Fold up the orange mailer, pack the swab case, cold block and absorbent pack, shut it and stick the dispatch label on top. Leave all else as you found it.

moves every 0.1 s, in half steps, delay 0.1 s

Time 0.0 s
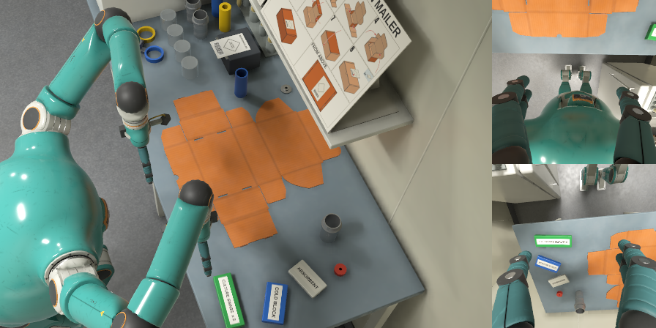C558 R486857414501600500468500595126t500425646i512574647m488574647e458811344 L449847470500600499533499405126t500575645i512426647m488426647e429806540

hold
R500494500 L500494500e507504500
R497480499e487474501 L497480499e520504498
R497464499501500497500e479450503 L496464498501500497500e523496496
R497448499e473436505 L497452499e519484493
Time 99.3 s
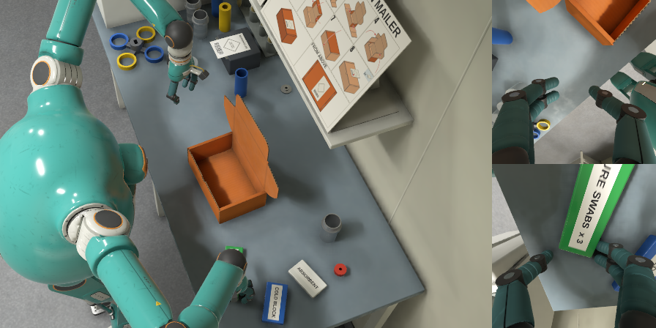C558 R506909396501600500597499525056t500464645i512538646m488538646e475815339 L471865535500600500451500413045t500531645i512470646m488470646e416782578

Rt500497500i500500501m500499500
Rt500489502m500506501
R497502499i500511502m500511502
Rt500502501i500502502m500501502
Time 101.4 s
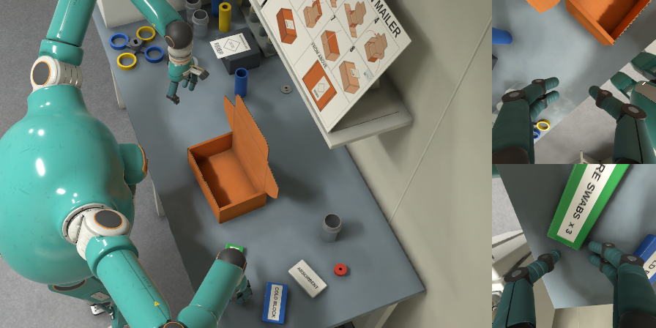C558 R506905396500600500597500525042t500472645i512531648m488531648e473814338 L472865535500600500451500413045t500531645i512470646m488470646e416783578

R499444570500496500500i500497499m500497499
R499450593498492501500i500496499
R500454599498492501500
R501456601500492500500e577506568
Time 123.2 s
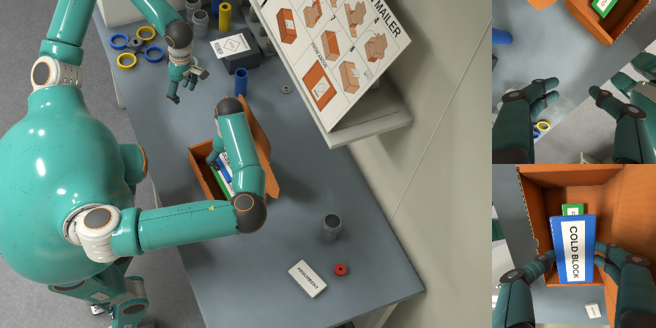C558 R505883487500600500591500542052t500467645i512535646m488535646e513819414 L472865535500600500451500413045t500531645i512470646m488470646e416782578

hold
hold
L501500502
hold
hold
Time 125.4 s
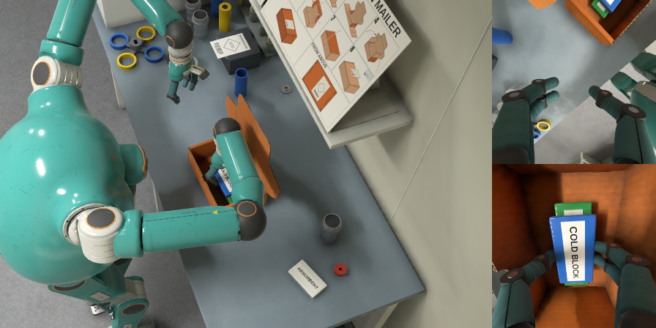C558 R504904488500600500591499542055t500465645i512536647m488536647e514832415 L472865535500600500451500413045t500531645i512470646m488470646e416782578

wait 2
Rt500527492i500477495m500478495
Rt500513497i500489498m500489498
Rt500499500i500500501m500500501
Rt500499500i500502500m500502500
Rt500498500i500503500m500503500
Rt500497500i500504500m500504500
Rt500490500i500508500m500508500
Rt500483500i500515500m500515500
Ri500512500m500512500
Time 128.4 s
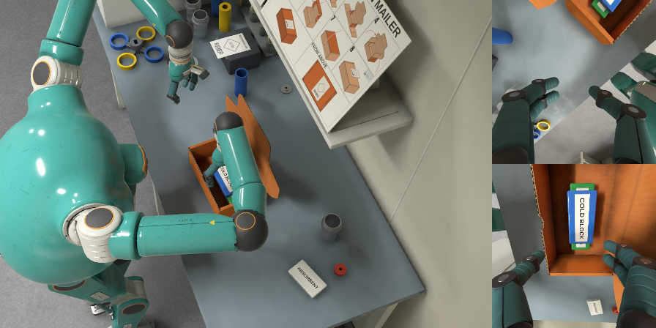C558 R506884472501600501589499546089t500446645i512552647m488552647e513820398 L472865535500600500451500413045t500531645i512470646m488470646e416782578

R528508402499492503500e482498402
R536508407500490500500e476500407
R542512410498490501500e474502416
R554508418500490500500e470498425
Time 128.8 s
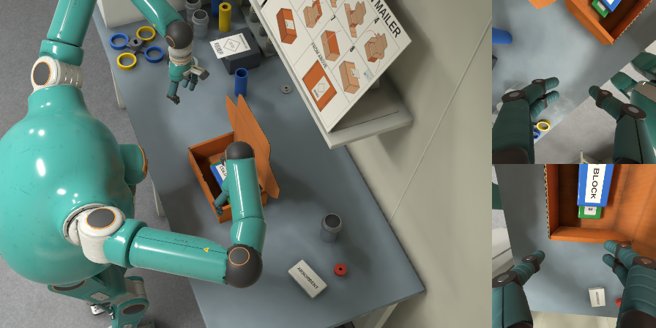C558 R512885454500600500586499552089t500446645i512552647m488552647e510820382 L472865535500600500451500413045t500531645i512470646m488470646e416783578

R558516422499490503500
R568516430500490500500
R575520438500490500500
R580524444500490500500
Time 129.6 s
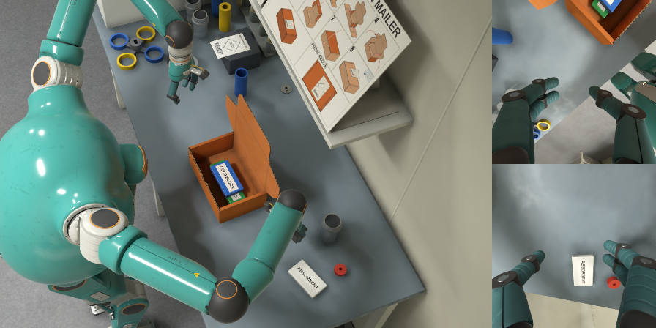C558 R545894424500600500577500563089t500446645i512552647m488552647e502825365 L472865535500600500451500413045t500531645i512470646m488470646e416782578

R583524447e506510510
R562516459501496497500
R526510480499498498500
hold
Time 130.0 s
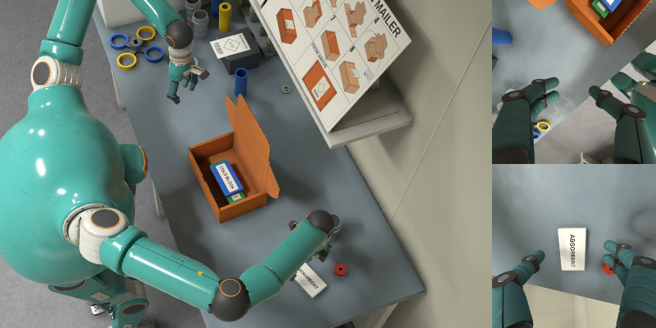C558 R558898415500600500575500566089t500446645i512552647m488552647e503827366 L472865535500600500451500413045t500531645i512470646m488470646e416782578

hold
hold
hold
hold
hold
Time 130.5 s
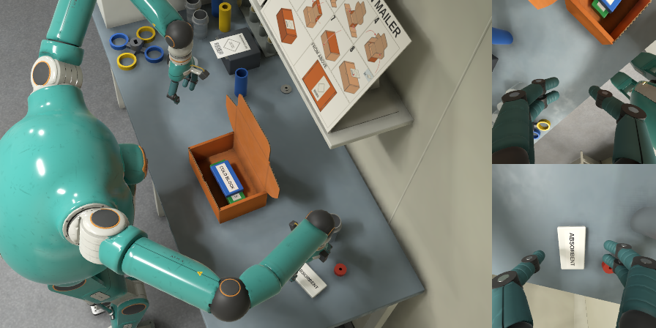C558 R558898415500600500575500566089t500446645i512552647m488552647e503826366 L472865535500600500451500413045t500531645i512470646m488470646e416782578

L499500498
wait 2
R502504499t500502500i500499500m500499500
R500522493500504500500t500507500i500491500m500491500
R500542488500506500500i500489500m500489500
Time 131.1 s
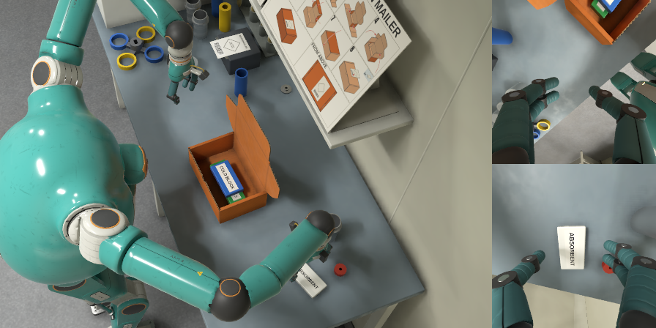C558 R558899415500600500576500565084t500449645i512550647m488550647e503827366 L471865535500600500451500413045t500531645i512470646m488470646e416782578

R500544488500506500500t500504500i500495500m500495500
R501536495i500496500m500496500
R502532499
R500530500t500502500
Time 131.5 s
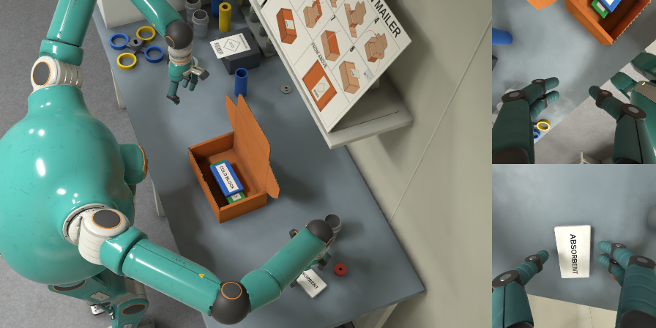C558 R558908413500600500578500563073t500452645i512543647m488543647e504831366 L472865535500600500451500413045t500531645i512470646m488470646e416782578

R499518498t500504500
Rt500504500
Rt500502500i500498500m500498500
Rt500506500i500494500m500494500
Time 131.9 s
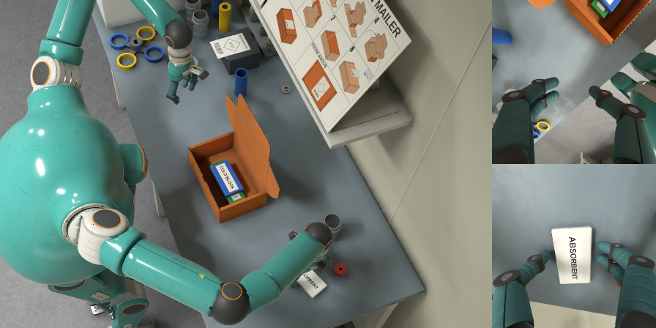C558 R558909413501600500578499563069t500456645i512542646m488542646e504832366 L471865535500600500451500413045t500531645i512470646m488470646e416782578

Rt500504500i500496500m500496500
Rt500512500i500488500m500488500
R496504498t500502500i500498500m500498500 L502498499
Rt500511498i500491499m500491499
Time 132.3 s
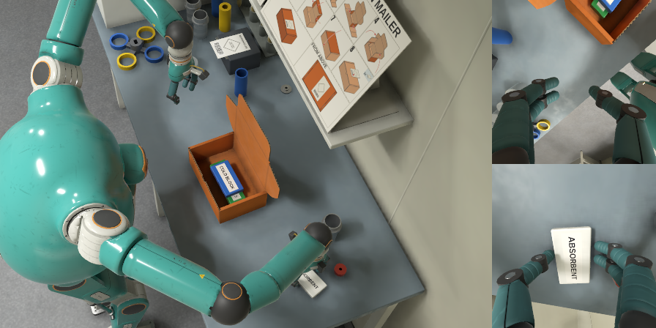C558 R558909414501600501578499563054t500464645i512536646m488536646e504832366 L472865535500600500451500413045t500531645i512470646m488470646e416782578

R499502498t500521495i500483497m500483497
R499502498t500529491i500476495m500477495
Rt500526492m500478495
Rt500528491i500476495m500477495
Rt500527491
hold
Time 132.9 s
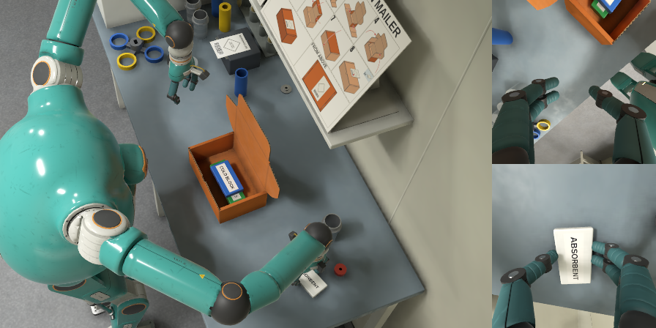C558 R558909413501600500578499563048t500468645i512533646m488533646e504832366 L472865535500600500451500413045t500531645i512470646m488470646e416782578

Ri500477494
R499498498
R499476498
R497450502
R480440517500502500500
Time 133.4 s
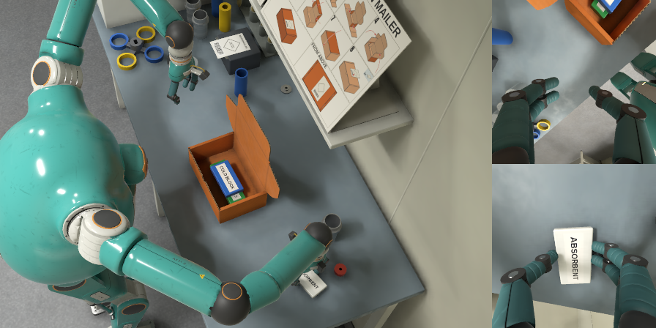C558 R558906413500600500578500563048t500468645i512533646m488533646e503830365 L472865535500600500451500413045t500531645i512470646m488470646e416782578

R455448531500504500500
R435458547500506500500e493470492
R423464554498508501500
R417466560498510501500
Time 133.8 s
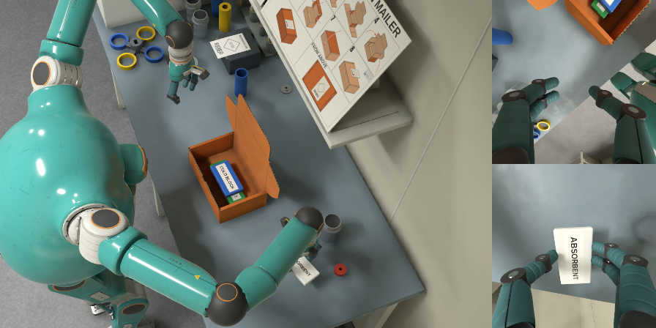C558 R547896421501600500580499560048t500468645i512533646m488533646e502824364 L472865535500600500451500413045t500531645i512470646m488470646e416782578

R417466560501510502500
R419470564501510502500
R422472569500508500500
R429474576498508501500e523488542
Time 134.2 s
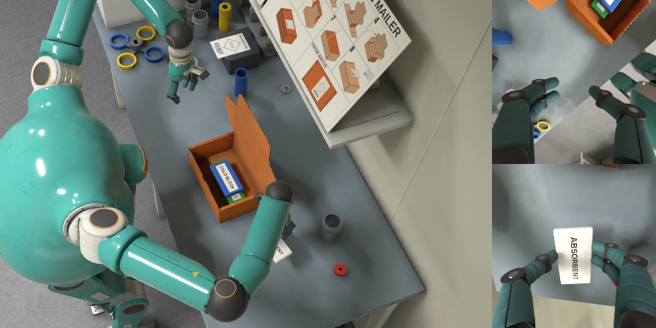C558 R530889435501600500584499554048t500468645i512533646m488533646e503821367 L472865535500600500451500413045t500531645i512470646m488470646e416782578

R435478582499508503500e527488558
R438480585500510500500
R438480585500510500500
R446486590500508500500
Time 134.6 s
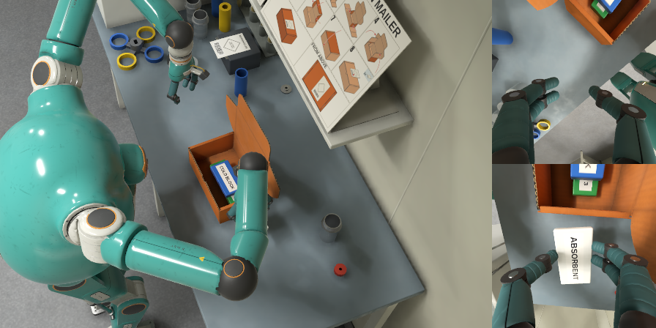C558 R515884452501600500587500548048t500468645i512533646m488533646e509819381 L472865535500600500451500413045t500531645i512470646m488470646e416782578

R456492595500508500500
R469498602500508500500e520500602
R476504605500506500500e513500606
R479506607e504504606
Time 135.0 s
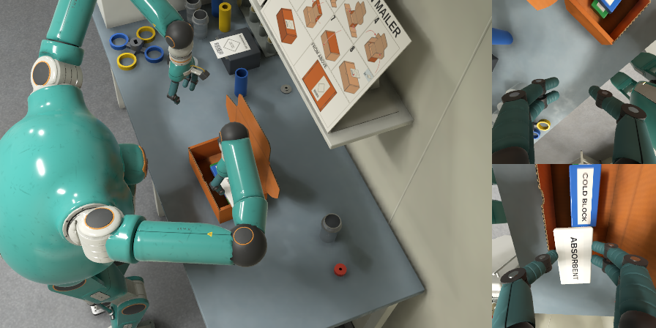C558 R506882473500600499590500543048t500468645i512533646m488533646e513819403 L472865535500600500451500413045t500531645i512470646m488470646e416783578

R482504599502502499500
R487502561
R496502521
hold
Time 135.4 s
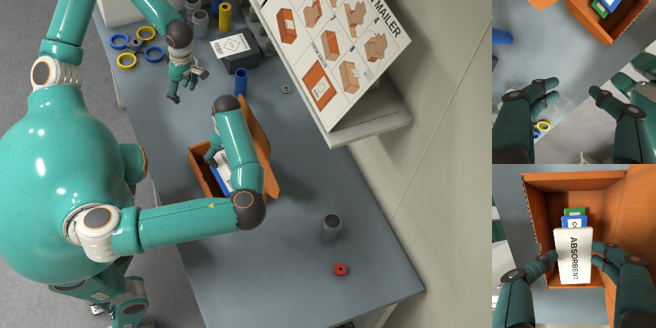C558 R503883490500600499591500542048t500468645i512533646m488533646e513820417 L472865535500600500451500413045t500531645i512470646m488470646e416782578

R501500497
R499506498
R500536500
R501568502
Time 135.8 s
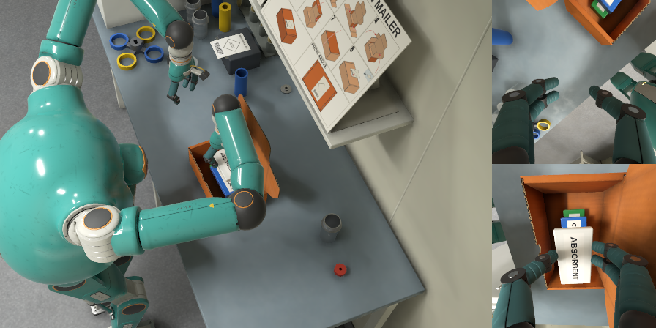C558 R503884490500600500591500542048t500468645i512533646m488533646e513822417 L472865535500600500451500413045t500531645i512470646m488470646e416782578

R501574502
R500560500
R500544500
R500528500
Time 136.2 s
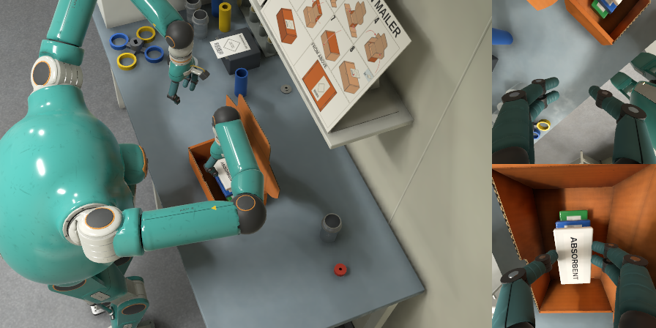C558 R503898490500600500591500542048t500468645i512533646m488533646e513830418 L472865535500600500451500413045t500531645i512470646m488470646e416782578

R500514500
hold
hold
R500500500500500500500
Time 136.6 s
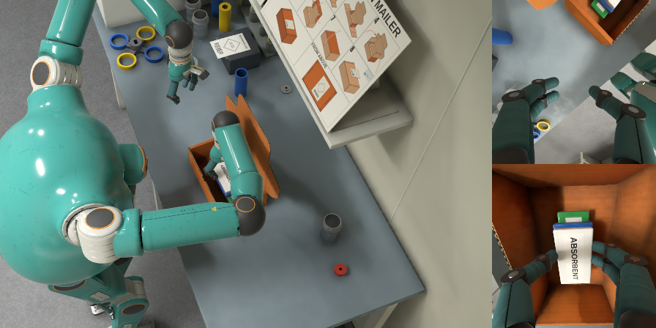C558 R503901490501600500591499542047t500468645i512533646m488532646e513831418 L472865535500600500451500413045t500531645i512470646m488470646e416782578

hold
hold
hold
R500500500500500500500
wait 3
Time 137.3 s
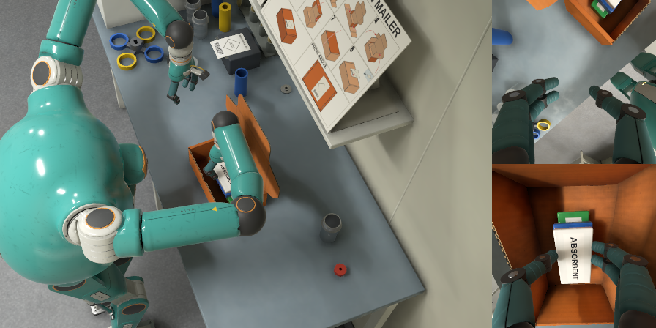C558 R503900490501600500591499542047t500468645i512533646m488532646e513830418 L472865535500600500451500413045t500531645i512470646m488470646e416782578

Rt500526492i500478495 L503496501500504500500
Rt500513497i500489498m500489498 L521478500500524500500
Rt500499500i500500501m500500501 L541456499500548500500
R502504499t500498500i500501500m500502500 L552446497500560500500
R502506499t500498500i500503500m500503500 L549448497500556500500e523492484
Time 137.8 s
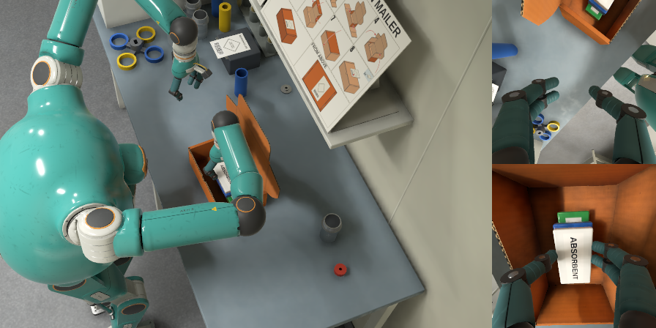C558 R503900490501600500591499542051t500466645i512534647m488534647e513830418 L477858535500600500432500427045t500531645i512470646m488470646e419782577

R499506498499500503500t500498500i500504500m500504500 L531468498500536500500
R500496500t500492500i500509500m500508500
R498466501t500491500
R497432499i500505500
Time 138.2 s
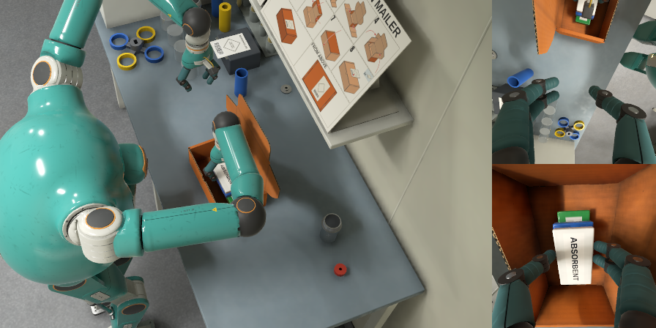C558 R503900490500600500591500542062t500460645i512540647m488540647e513830417 L483853534500600500418500443045t500531645i512470646m488470646e422781575

R493416492499492498500m500503500
R489420485500482500500 L500500500
R489440481498460501500
R493462476498438501500
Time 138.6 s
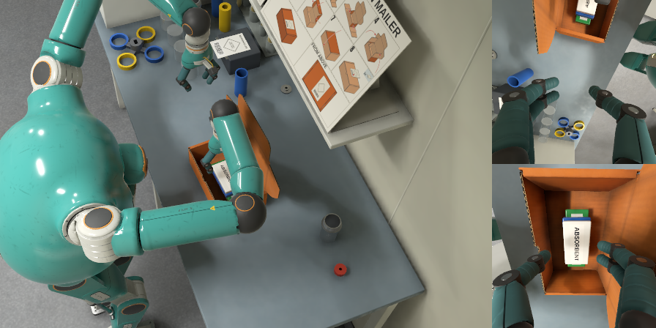C558 R501883488500600501586499550070t500455645i512543647m488543647e513821414 L483853535500600500418500443045t500531645i512470646m488470646e421781575

R502472471499428503500
R511472471499428503500e500486468
R515470470498428501500e499484470
R518468471500426500500e499488470
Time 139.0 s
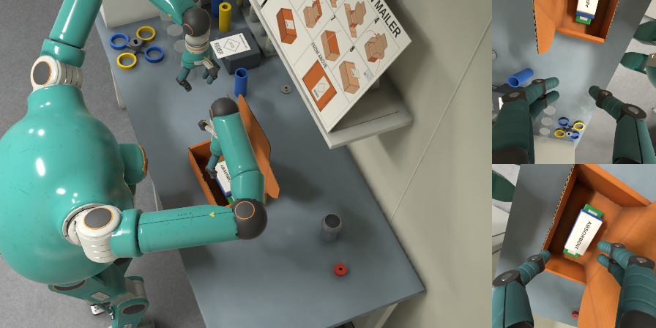C558 R502877482500600500550500587071t500455645i512543647m488543647e513818408 L483853534500600500418500443045t500531645i512470646m488470646e421781575

R519470473499426503500e499492470
R519470473499426503500
R519468473500426500500
R517470469500426500500
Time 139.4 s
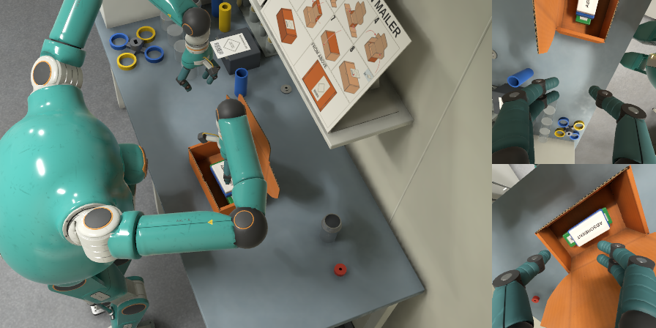C558 R506870476500600500497500600071t500455645i512543647m488543647e513817401 L483853535500600500418500443045t500531645i512470646m488470646e421781575

R518470471498426501500
R521470472498428501500
R519472473499428503500
R519472473499426503500e495490475
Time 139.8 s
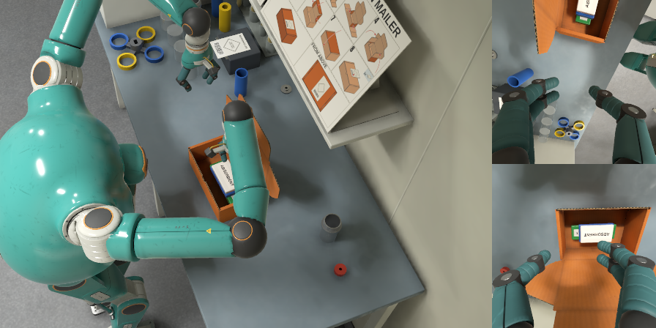C558 R510863470500600500446500584071t500455645i512543647m488543647e512816396 L483853535500600500418500443045t500531645i512470646m488470646e421781575

R518470471500426500500
R517468474500426500500
R517472474498426501500
R519472473498428501500e490476478
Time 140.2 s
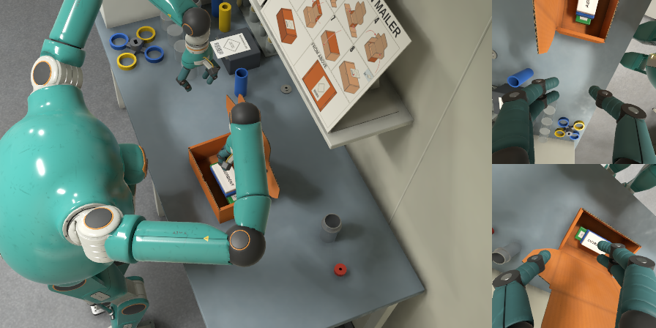C558 R514857464500600500410500543071t500455645i512543647m488543647e511815391 L483853534500600500418500443045t500531645i512470646m488470646e421781575

R518470471501428502500e488472475
R517470474501432502500e491486477
R509484483498456501500e498498492
R504494495
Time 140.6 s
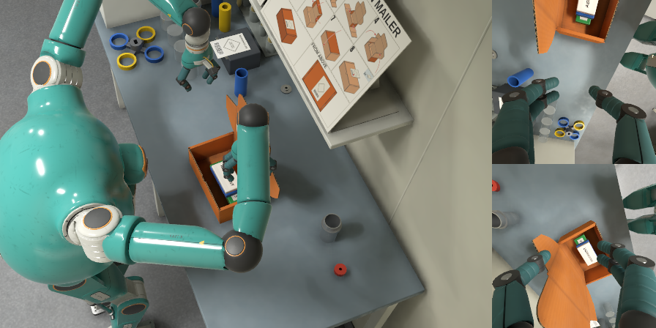C558 R518851458499600500400500495071t500455645i512543647m488543647e509811387 L483853534500600500418500443045t500531645i512470646m488470646e421781575

hold
R500502500500500500500
hold
R500500500 B499499500
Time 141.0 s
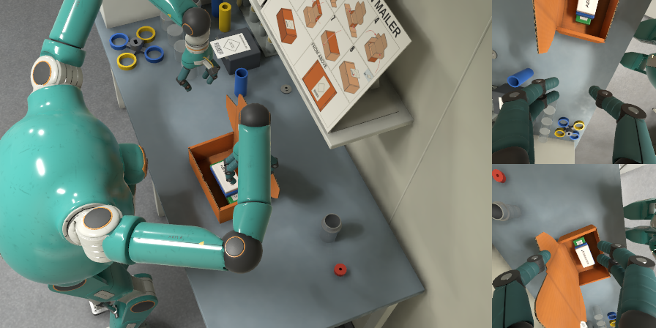C558 R518851458500600500400500492071t500455645i512543647m488543647e509811387 L483853535500600500418500443045t500531645i512470646m488470646e421781575

B493495503
B482488508
B469480513
B460473516
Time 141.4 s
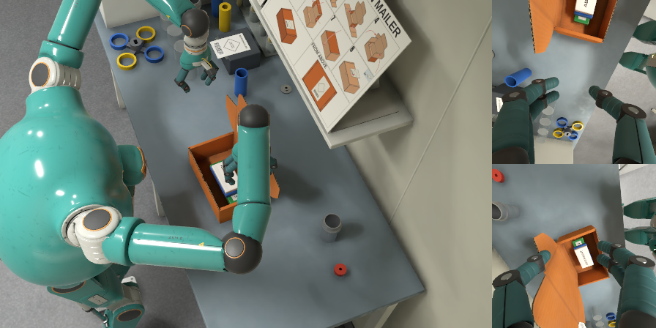C558 R515851456499600499400499490071t500455645i512543647m488543647e506811383 L479853532499600500419499442045t500531645i512470646m488470646e414781569

B455469518
B455469518
B460473516
B469479513
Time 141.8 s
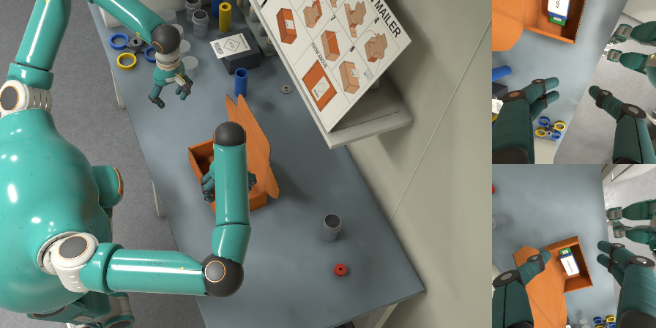C558 R501851441500600500401500485071t500455645i512543647m488543647e496811369 L461852516500600500422500438045t500531645i512470646m488470646e395781550

B481487508
B493496503
hold
hold
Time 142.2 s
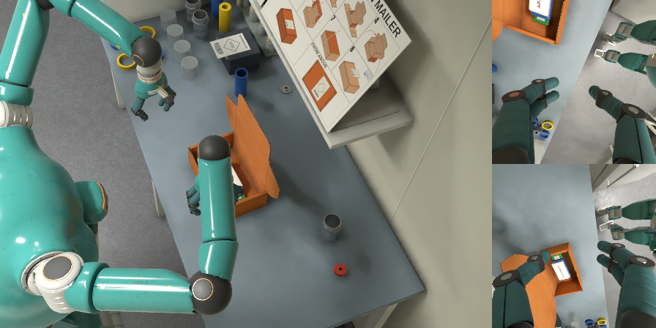C558 R496851436500600500401500483071t500455645i512543647m488543647e494811366 L454852510500600501423500436045t500531645i512470646m488470646e390781546

hold
hold
hold
hold
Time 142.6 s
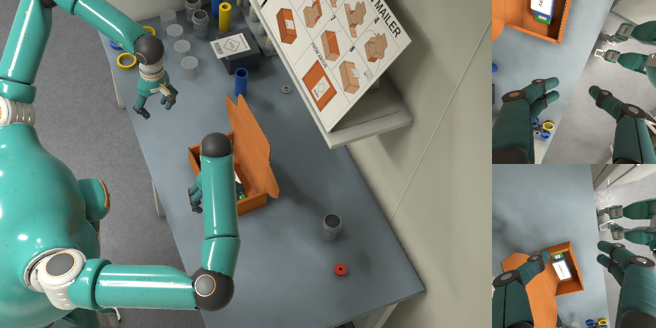C558 R496851437500600500401500483071t500455645i512543647m488543647e494811366 L455852511500600500423500436045t500531645i512470646m488470646e390781546

hold
hold
hold
R534498519504494502500t500506501i500494500m500494500e498488513 L538498522490506494500
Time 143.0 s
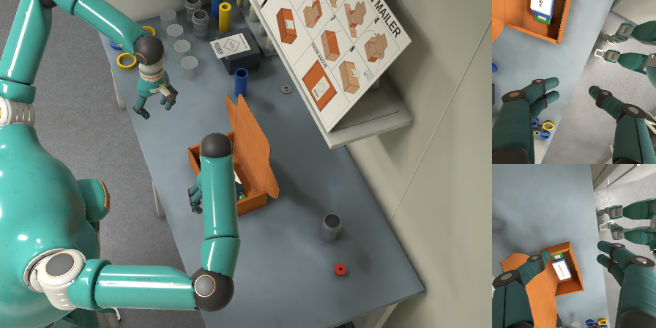C558 R497851437500600500401500483071t500455645i512543647m488543647e494811366 L455853511500600500423500436045t500531645i512470646m488470646e390781546

R572498539506488503500t500513501i500488500m500488500e502488531 L577498545479512487500
R588498551508486502500t500512500m500488500e506500545 L594500558473514486500
R587500549508484502500t500504499i500497499m500497499e508510553 L594502558473514486500
R586492547508484502500t500513497i500489498m500490498e504506558 L595494555474514483500
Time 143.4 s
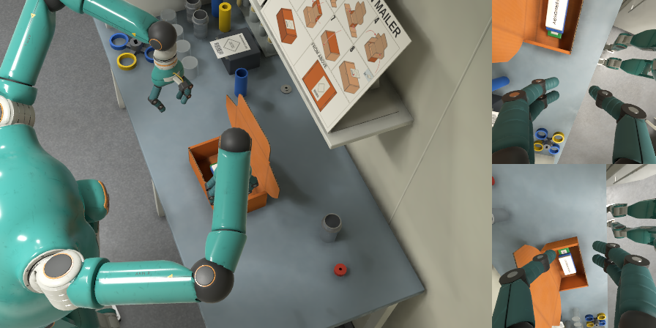C558 R508851444498600503403498477051t500466646i512534647m488534647e495811372 L468853519506599487419497442045t500532645i512470646m488470646e394787548

R585496545508486502500t500504500i500497500m500497500e503506568 L592498555475514485500
R583498546508486502500t500511498i500492499m500491499e498504575 L591498556476514484500
R580496546510486501500t500495501i500502501m500502501 L589498552476514484500
R565508540507488500500t500495501 L578508542479512487500
